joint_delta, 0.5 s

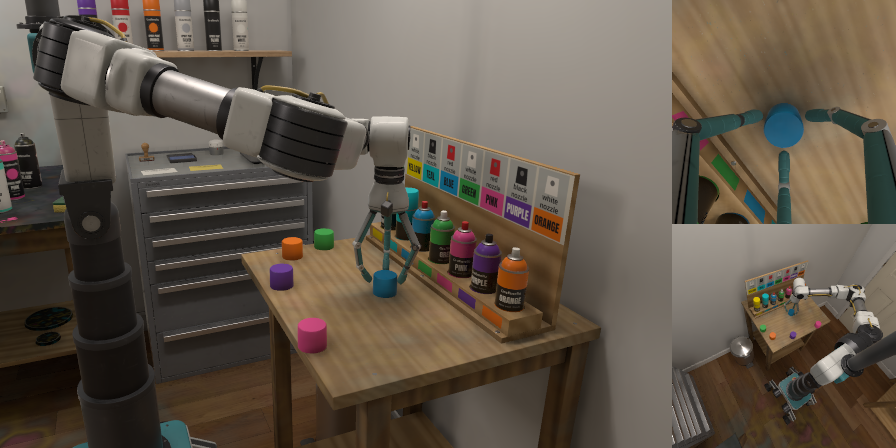R joints 72 49 -88 106 75 -82 -61, 555 -233 893, 0 0 -100, -49 87 0, 62, tips 0 -37 200, 32 19 200, -32 19 200. Torso joints 440. Base. Camera 50 -1131 1364, 38 87 -33, 92 -40 1

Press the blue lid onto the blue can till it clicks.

R491497492493489514499499t500501500i499499500m501499500 B500500500
